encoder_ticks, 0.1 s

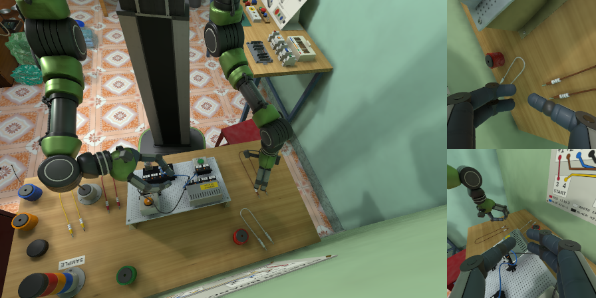R joints -7 12 67 71 -105 -3, 505 56 247, 24 90 -35, 96 -26 -1, 16, tips 0 -17 146, 12 16 147, -12 16 146. L joints 26 -2 82 -6 -75 -47, 488 370 96, 61 -14 -78, -69 37 -62, 16, tips 0 17 129, 12 -16 131, -12 -16 131. Torso joints 828. Base. Camera 733 119 801, -49 16 -86, 9 99 13
1966,2179,2811,2851,851,2014,16,0,-17,146,12,16,147,-12,16,146,2342,2023,2977,1975,1197,1518,16,0,17,129,12,-16,131,-12,-16,131,828,0,0,2048

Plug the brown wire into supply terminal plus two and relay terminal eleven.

1966,2179,2811,2852,851,2014,16,0,-18,146,12,17,147,-12,16,146,2329,2024,2952,1865,1245,1476,16,0,17,129,12,-16,131,-12,-16,130,828,0,0,2048
